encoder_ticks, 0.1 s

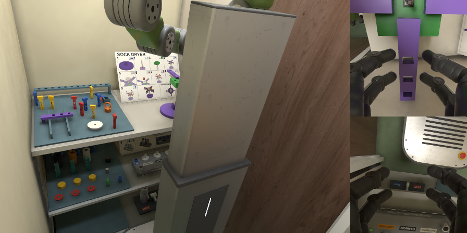R joints -4 -16 -4 81 155 88 58, 215 -186 665, -21 0 -98, -17 99 3, 50, tips 18 -33 147, 18 33 147, -18 33 147, -18 -33 147. L joints -53 54 15 29 137 122 6, 458 -289 1050, 2 1 -100, 100 -7 2, 35, tips 18 25 146, 18 -25 146, -18 -26 146, -18 25 146. Torso joints 832. Base. Camera -535 403 1469, 74 -46 -49, -46 -88 13
2003,1871,2006,2974,3810,3051,2708,50,18,-33,147,18,33,147,-18,33,147,-18,-33,147,1448,2659,2224,2383,3604,3434,2121,35,18,25,146,18,-25,146,-18,-26,146,-18,25,146,832,0,0,2048

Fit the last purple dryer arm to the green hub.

2002,1871,2006,2974,3810,3051,2709,50,18,-33,147,18,33,147,-18,33,147,-18,-34,147,1453,2633,2276,2392,3569,3491,2098,34,18,25,146,18,-25,146,-18,-26,146,-18,25,146,832,0,0,2048
